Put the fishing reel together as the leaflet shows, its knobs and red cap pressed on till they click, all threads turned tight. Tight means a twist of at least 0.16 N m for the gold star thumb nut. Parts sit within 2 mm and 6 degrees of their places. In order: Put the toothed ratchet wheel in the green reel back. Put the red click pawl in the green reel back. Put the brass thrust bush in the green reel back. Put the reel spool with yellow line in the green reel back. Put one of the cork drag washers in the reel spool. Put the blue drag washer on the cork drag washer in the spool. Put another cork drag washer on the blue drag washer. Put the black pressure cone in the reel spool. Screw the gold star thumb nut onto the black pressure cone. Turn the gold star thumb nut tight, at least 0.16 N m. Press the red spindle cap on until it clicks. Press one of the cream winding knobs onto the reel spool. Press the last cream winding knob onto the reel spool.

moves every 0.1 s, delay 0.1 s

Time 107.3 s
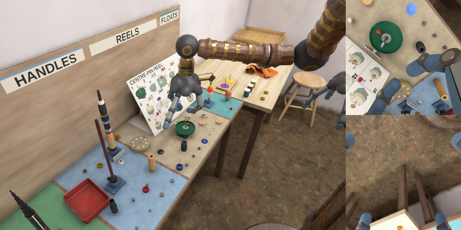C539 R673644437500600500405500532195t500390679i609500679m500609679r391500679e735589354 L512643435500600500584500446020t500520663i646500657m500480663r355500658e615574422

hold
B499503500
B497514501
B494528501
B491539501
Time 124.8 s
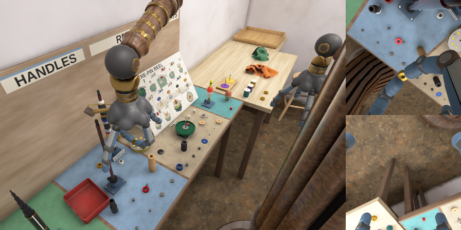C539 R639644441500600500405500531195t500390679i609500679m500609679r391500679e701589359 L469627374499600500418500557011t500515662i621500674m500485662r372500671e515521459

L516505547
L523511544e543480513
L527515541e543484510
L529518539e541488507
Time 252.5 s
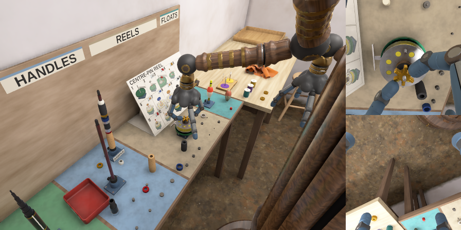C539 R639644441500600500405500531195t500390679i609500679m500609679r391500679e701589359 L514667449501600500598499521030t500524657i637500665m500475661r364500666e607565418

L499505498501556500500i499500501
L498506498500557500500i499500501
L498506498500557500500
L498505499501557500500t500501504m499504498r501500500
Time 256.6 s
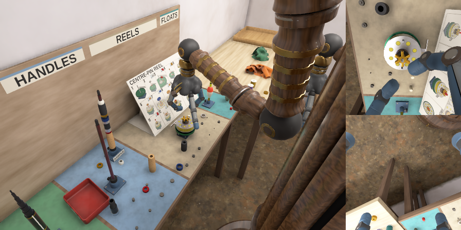C539 R639644441500600500405500531195t500390679i609500679m500609679r391500679e701589359 L514651448500600500403500474028t500524663i645500659m501476663r355500659e575599366

hold
Lt500507505i498500501m499493505r503500502
Lt500529516i488500509m499470517r513500511
Lt500557519i476500515m500443519r526500517
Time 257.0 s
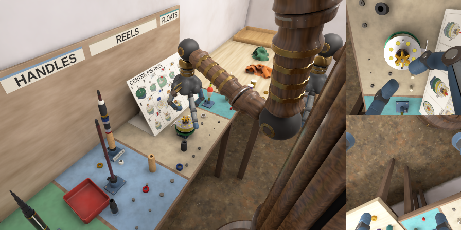C539 R639644441500600500405500531195t500390679i609500679m500609679r391500679e701589359 L513651448500600500403500474035t500528666i641500662m500473666r356500659e575599366

Lt500570510i476500513m500428510r531500517
Lt500555500i479500509m500446501r525500512
Lt500532496m500466496
Lm500486497
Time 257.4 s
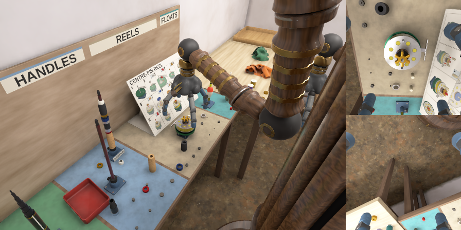C539 R639644441500600500405500531195t500390679i609500679m500609679r391500679e701589359 L514651448500600500403500475183t500603681i613500678m500400681r388500678e575599366

Lt500504499
hold
Lt500499499i501500499m500497498r499500499
Lt500493503i491500503m500508503r509500503
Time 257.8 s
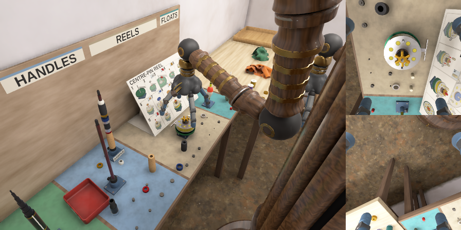C539 R639644441500600500405500531195t500390679i609500679m500609679r391500679e701589359 L514651448500600500403500475195t500610679i610500679m500391679r390500679e575599366

Lt500486505m500509503
Lt500486505i491500503m500509503r509500503
Lt500486504i491500503m500509503r509500503
Lt500486503i491500502m500509502r509500502
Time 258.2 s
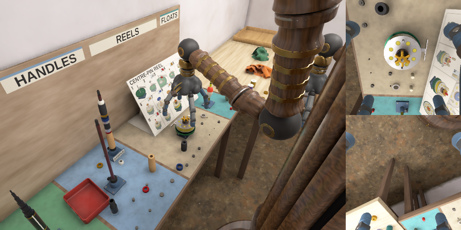C539 R639644441500600500405500531195t500390679i609500679m500609679r391500679e701589359 L514651448500600500403500475177t500596684i601500682m500399682r399500682e575599366

Lt500486503i491500502m500509502r509500502
Lt500486502i490500502m500510502r510500502
Lt500486502i490500502m500510502r510500502
Lt500486501i490500501m500510501r510500501
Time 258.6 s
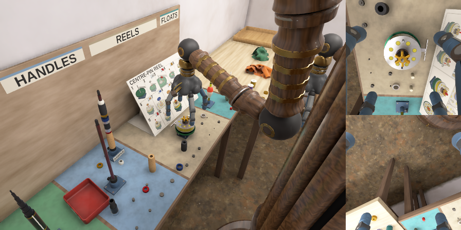C539 R639644441500600500405500531195t500390679i609500679m500609679r391500679e701589359 L514651448500600500403500475149t500578687i590500684m500410684r410500684e575599366

Lt500486500i490500501m500510501r510500501
Lt500486500i490500501m500510501r510500501
Lt500486500i490500501m500510501r510500501
L501499500t500468494i508500498m500492498r492500498
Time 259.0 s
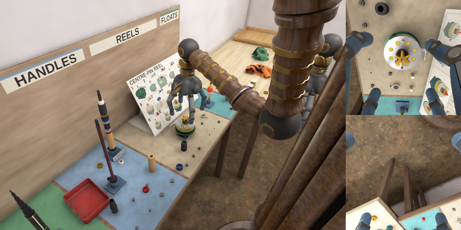C539 R639644441500600500405500531195t500390679i609500679m500609679r391500679e701589359 L514651448500600500403500475122t500563688i579500686m500420686r421500686e575599366

L507500504500499500500t500464491i521500493m500479493r479500493
L516502510500498500500i515500493m500484493r485500493e498501499
L527507517500497500500i506500495m500494495r494500495e499500500
L536512523500496500500i495500498m500505498r505500498e501500502
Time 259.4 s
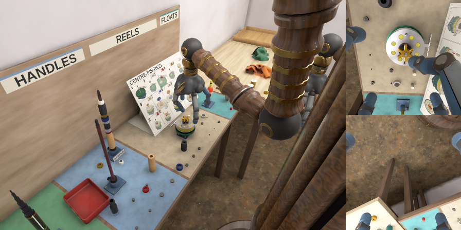C539 R639644441500600500405500531195t500390679i609500679m500609679r391500679e701589359 L518652452500600500404500472096t500524680i591500680m500408680r409500680e574599366

L540514525501495500500i490500499m500510499r510500499e502499504
L541514526501494500500i489500500m500511500r511500500
L541515525501494499500i488500500m500512500r512500500
L541517524501493499500i488500500m500512500r512500500
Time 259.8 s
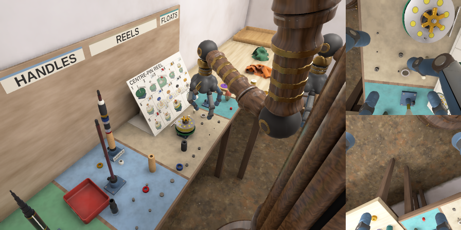C539 R639644441500600500405500531195t500390679i609500679m500609679r391500679e701589359 L534658462499600499406499466086t500522679i582500679m500417679r418500679e575599367

L541517524501493500500i488500500m500512500r512500500
L541516525501493500500i488500500m500512500r512500500e516494518
L539515527501493499500i488500500m500512500r512500500e525490524
L539513530501494499500i488500500m500512500r512500500e529487528
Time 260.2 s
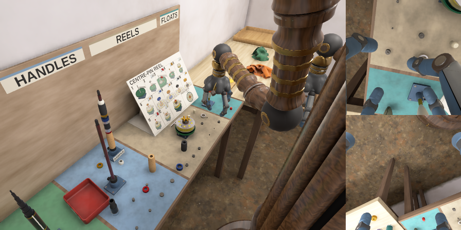C539 R639644441500600500405500531195t500390679i609500679m500609679r391500679e701589359 L553666474500600499411499455070t500522679i567500679m500433679r433500679e578598373

L538510532502495500500i488500500m500512500r512500500e529484531
L537508534502496500500i488500500m500512500r512500500e527482533
L536508535501496500500i488500500m500512500r512500500e524480535
L535509534501496500500i488500500m500512500r512500500e520479536
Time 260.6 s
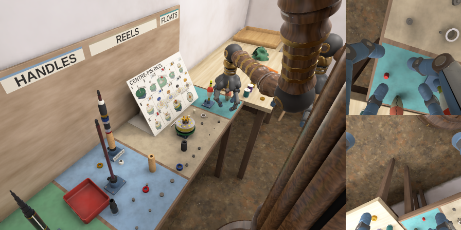C539 R639644441500600500405500531195t500390679i609500679m500609679r391500679e701589359 L570672489500600499414499448055t500522679i552500679m500447679r448500679e590591386

L527510526502497500500i488500500m500512500r512500500e513483528
L516512515i488500500m500513500r512500500e505490518
L506509506i487500500m500513500r512500500e501496509
Li487500500m500513500r513500500e500499504
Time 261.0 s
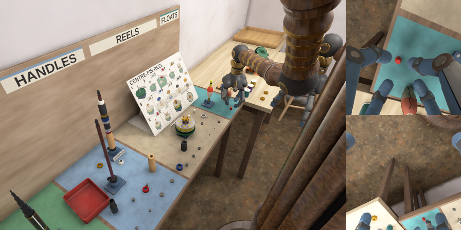C539 R639644441500600500405500531195t500390679i609500679m500609679r391500679e701589359 L580677499500600499416499445041t500522679i538500679m500462679r462500679e596584398

L500499499i487500500m500513500r513500500
Lt500498499i498500499m500503499r502500499
Lt500494497i493500496m500507496r506500496
L500500499500499500500t500499500i495500500m500505500r505500500
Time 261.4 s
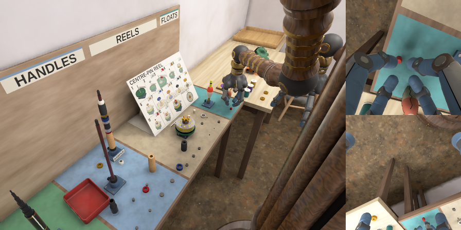C539 R639644441500600500405500531195t500390679i609500679m500609679r391500679e701589359 L580677499500600500416500445029t500522679i527500679m500473679r473500679e596584398

L502503498500498500500t500497499i493500498m500507498r508500498
L505507496500497500500t500494497i488500495m500512495r513500495
L506512496500497500500t500503501i499500501m500501501r501500501
L504517497500497500500t500505502
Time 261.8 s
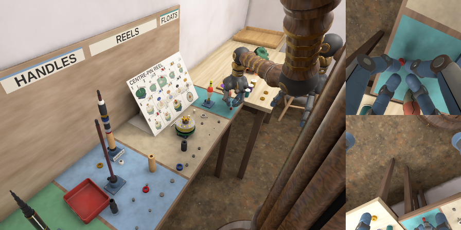C539 R639644441500600500405500531195t500390679i609500679m500609679r391500679e701589359 L582680498500600500418500443013t500515676i517500675m500483675r483500675e596584398

L502516498
L500510499
L500504499m500499500
hold
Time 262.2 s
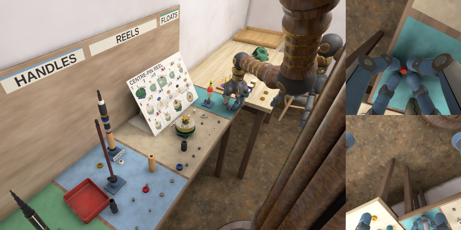C539 R639644441500600500405500531195t500390679i609500679m500609679r391500679e701589359 L582686498500600500419500441023t500522679i521500679m500479679r479500679e595584399

hold
Lt500495500i495500500m500505500r505500500
hold
Lt500495500i494500500m500505500r506500500
Lt500495500i494500500m500506500r506500500
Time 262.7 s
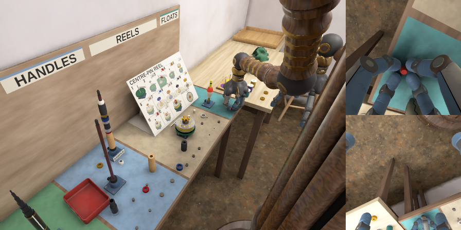C539 R639644441500600500405500531195t500390679i609500679m500609679r391500679e701589359 L582686498500600500419500441017t500518679i518500679m500482679r481500679e595584399

Lt500495500i494500500m500505500r506500500
Lt500495500i499500500m500506500r501500500
Lt500497498i495500497m500504497r505500497
Lt500495496i491500494m500509494r509500494
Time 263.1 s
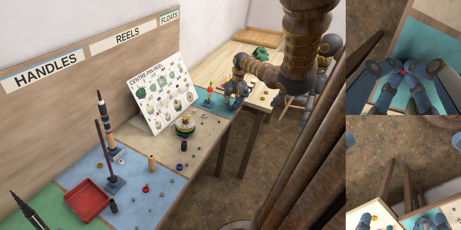C539 R639644441500600500405500531195t500390679i609500679m500609679r391500679e701589359 L582685498500600500419500441009t500514680i515500680m500485680r485500680e595584399

Lt500492494i486500492m500512492r514500492
L499500499i487500493
Lr512500493
hold
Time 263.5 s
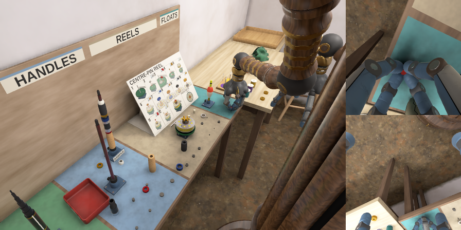C539 R639644441500600500405500531195t500390679i609500679m500609679r391500679e701589359 L582686498500600500419500441007t500514678i513500679m500487679r486500679e595584399

hold
L500496499
L499492498
L497487497
L493484494500499500500
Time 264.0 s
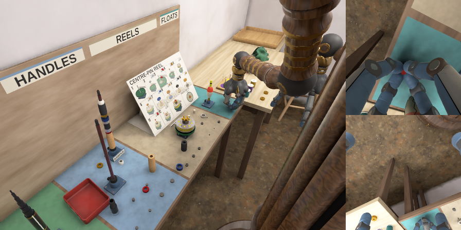C539 R639644441500600500405500531195t500390679i609500679m500609679r391500679e701589359 L582684498500600500419500441007t500514678i513500679m500487679r486500679e595584398

L486483488500498500500e501504490
L479483482500497500500e498507485
L471482477500496500500e493510481
L466482473500496500500e489512478
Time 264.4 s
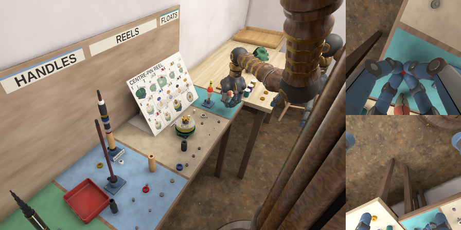C539 R639644441500600500405500531195t500390679i609500679m500609679r391500679e701589359 L575676492500600501421500438007t500514678i513500679m500487679r486500679e595587392

L463482471499495499500e488511479
L462481471499494500500e488509482
L462481473499492500500e489507485
L462481474499491500500e491506489
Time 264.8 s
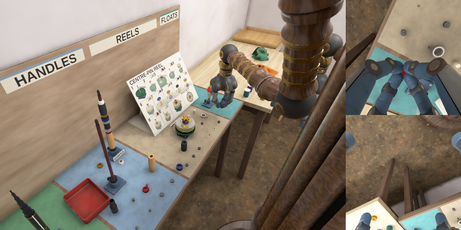C539 R639644441500600500405500531195t500390679i609500679m500609679r391500679e701589359 L559668480500600501427501432007t500514678i513500679m500487679r486500679e590592381

L462481475499490500500e494504493
L461481475499490500500e495503496
L461483474499489500500e496502498
L461485473499489500500e497501498
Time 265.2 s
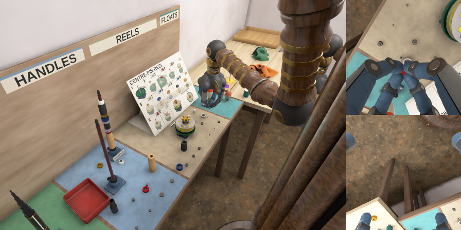C539 R639644441500600500405500531195t500390679i609500679m500609679r391500679e701589359 L542660470500600501438501422007t500514678i513500679m500487679r486500679e587595375

L462487472499489500500
L461489470499489500500
L462491469499489500500
L463494470499490500500
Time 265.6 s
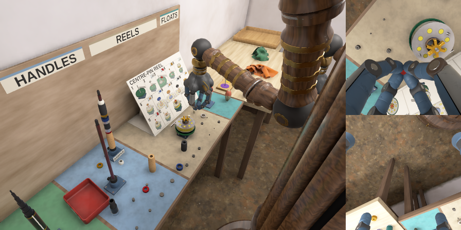C539 R639644441500600500405500531195t500390679i609500679m500609679r391500679e701589359 L525654458500600501452501413007t500514678i513500679m500487679r486500679e586595373

L471497476499492500500
L481499483499495501500
L491500491499497501500
L497500496
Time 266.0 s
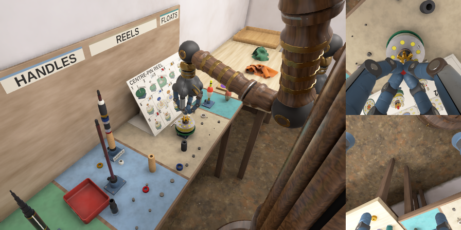C539 R639644441500600500405500531195t500390679i609500679m500609679r391500679e701589359 L514653449500600500461500408007t500514678i513500679m500487679r486500679e586595374

Li488501493m501512493r512499494
hold
L501500499
L501505499
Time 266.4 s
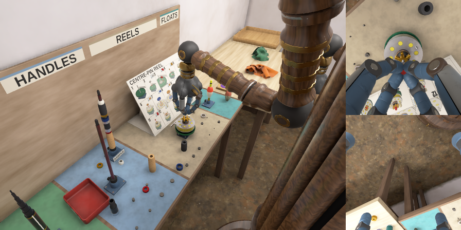C539 R639644441500600500405500531195t500390679i609500679m500609679r391500679e701589359 L514654448500600500462500408007t500514678i513500679m500487679r486500679e585595374

L501510499
L501510499
L501507499
L500505499
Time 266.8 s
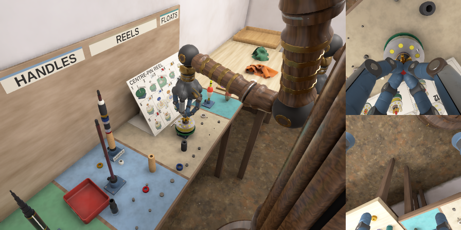C539 R639644441500600500405500531195t500390679i609500679m500609679r391500679e701589359 L514658448500600500461500408007t500514678i513500679m500487679r486500679e586595374

L500504499
L500503499
hold
hold
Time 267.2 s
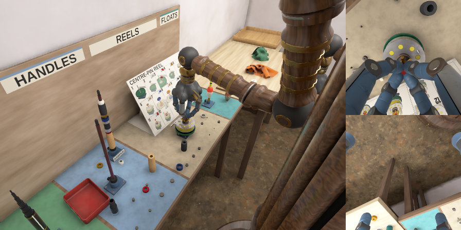C539 R639644441500600500405500531195t500390679i609500679m500609679r391500679e701589359 L514659448500600500462500408007t500514678i513500679m500487679r486500679e586595373

hold
L500501499t500486492i478501486m500521486r522500486
L500503499t500477485i466500474m500534475r534500474
L500503499t500473481i460500468m500538469r539500468
L501506499i464499471m500534473r536500471
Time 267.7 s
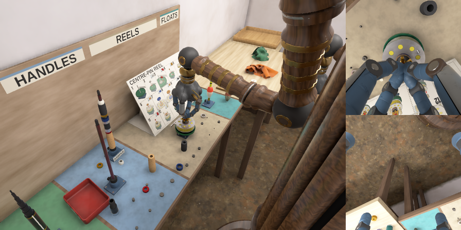C539 R639644441500600500405500531195t500390679i609500679m500609679r391500679e701589359 L514659448500600500462500408001t500511677i510501677m500491676r489500677e586595373

L500509498t500482487i470499477m500528478r530500477
L500511499t500485490i475499482m500523483r525500482
L500513499t500489493i480499487m500519488r520500487
L499500499500500500500t500492495i485499491m500513492r515500491
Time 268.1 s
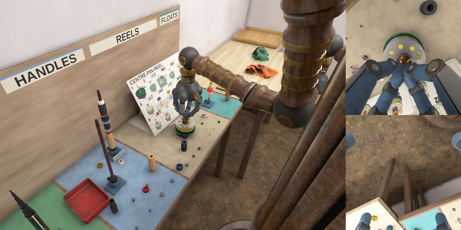C539 R639644440500600500405500531195t500390679i609500679m500609679r391500679e701589359 L514659449500600500461500408000t500510676i510501676m500491675r490500676e586595373

L500500499t500499500i496499498m500502499r504500498
Lt500499500
hold
Lt500498499
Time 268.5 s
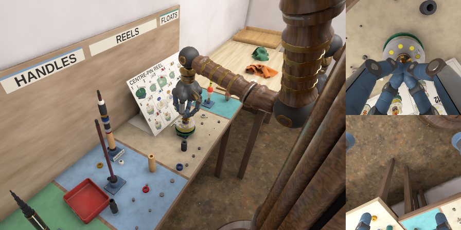C539 R639644441500600500405500531195t500390679i609500679m500609679r391500679e701589359 L514659449499600500461500408002t500511677i511501677m500490677r489500677e587595373

Lm500504498
L500501499
L500498499500500499500i494500497
L501495499
L500494499
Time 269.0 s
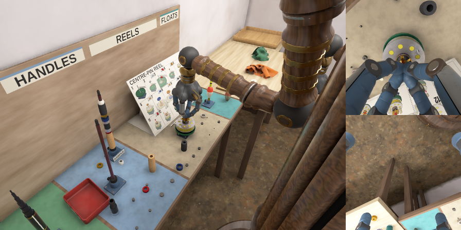C539 R639644441500600500405500531195t500390679i609500679m500609679r391500679e701589359 L514659448500600500461500408003t500512678i511500678m500489677r489500677e586595374

L500493499t500497498i493500496m500506497r507500497
L500495498t500496498i492500496m500507497r508500496
Lt500495497i490500495m500508496r509500495
Lt500502501i502499501m500497502r498500501
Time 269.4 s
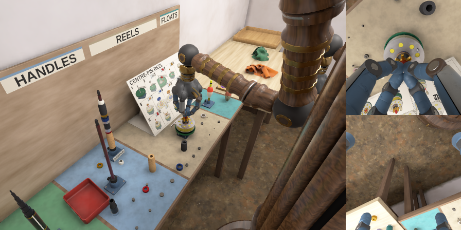C539 R639644441500600500405500531195t500390679i609500679m500609679r391500679e701589359 L514657448500600500461500408003t500512678i512501678m500489677r489500678e586595374

Lt500497501i497499501m500502502r503500501
Lt500497501
Lt500495500i494500500m500505500r505500500
L501497500t500503499i503500499m500497499r497500499
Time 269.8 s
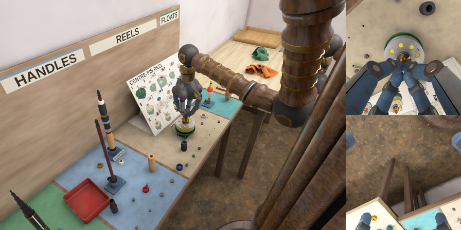C539 R639644441500600500405500531195t500390679i609500679m500609679r391500679e701589359 L514657448500600500461500408004t500512680i512500680m500488680r488500680e586595374

L503490505500499500500t500509498i509500498m500491498r491500498
L506487515500496500500t500509498m500490498r490500498
L511495530500491500500t500507500m500492500r492500500
L513506540500487500500
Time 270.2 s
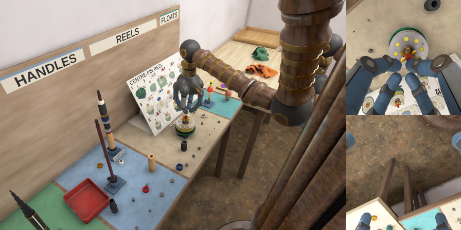C539 R639644441500600500405500531195t500390679i609500679m500609679r391500679e701589359 L516653453500600500466500406020t500520678i519500678m500481678r481500678e585595375

L508515539500484500500i502500500
L505521536501483500500
L509523539502485501500e508488534
L515523542502488501500e510485536
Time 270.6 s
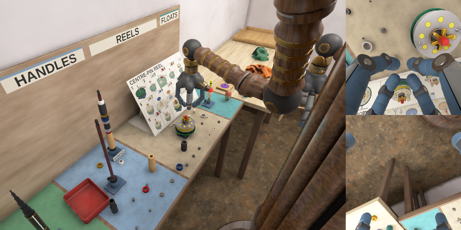C539 R639644441500600500405500531195t500390679i609500679m500609679r391500679e701589359 L520661471501600499489499401024t500522679i522500678m500479679r478500679e583593387

L520522543502492501500e507484534
L520522537502495501500e504486529
L513522523501497501500e500492517
L506519509e497498507
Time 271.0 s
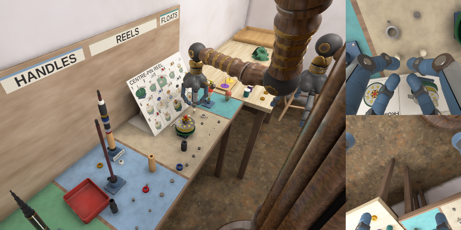C539 R639644441500600500405500531195t500390679i609500679m500609679r391500679e701589359 L527671488500600499500499400024t500522679i522500679m500478679r478500679e586587402

L502510501502500500500e499500501
hold
hold
hold
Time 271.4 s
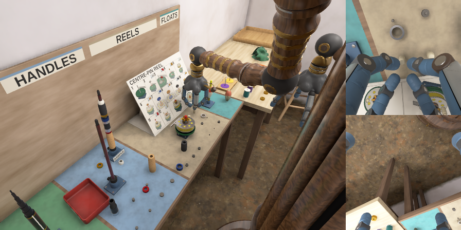C539 R639644441500600500405500531195t500390679i609500679m500609679r391500679e701589359 L528675489500600500500500400024t500522679i522500679m500478679r478500679e585586403

L501505500
L502511500
L501515500
L500516499
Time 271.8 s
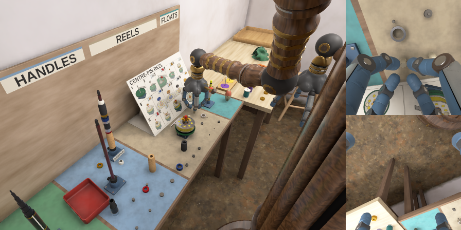C539 R639644441500600500405500531195t500390679i609500679m500609679r391500679e701589359 L529678489500600500500500400024t500522679i522500679m500478679r478500679e584586403

L500514499
L501508499
L500503499
hold
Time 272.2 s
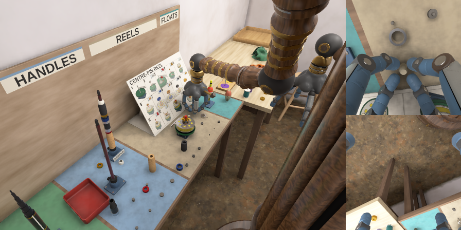C539 R639644441500600500405500531195t500390679i609500679m500609679r391500679e701589359 L529684490500600500500500400024t500522679i522500679m500478679r478500679e583587404

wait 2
Lt500495500i496500500m500505500r505500500
hold
Lt500495500i495500500m500505500r505500500
Lt500495500i495500500m500506500r506500500
